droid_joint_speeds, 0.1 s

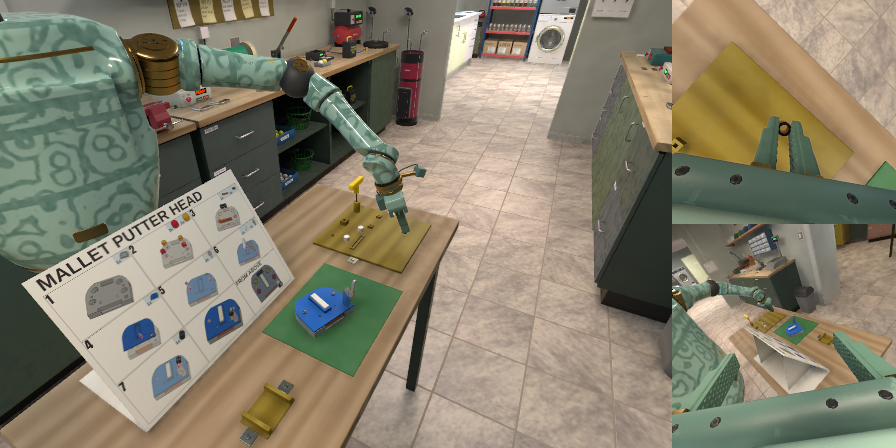R joints 3 59 27 120 -77 92 -64, 347 -283 432, 23 94 -26, 95 -28 -14, 110. L joints 69 73 -103 64 -111 45 41, 420 662 56, 24 26 -93, 76 -65 2, 13. Torso joints 447. Base. Camera 939 -11 622, -64 53 -56, 65 76 -1

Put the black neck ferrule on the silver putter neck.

[0.00, 0.00, 0.00, 0.01, 0.00, 0.00, 0.01, 0.00, 0.23, 0.09, 0.13, 0.61, -0.21, 0.37, 0.18, 0.93, 0.000, 0.000, 0.000, 0.00]
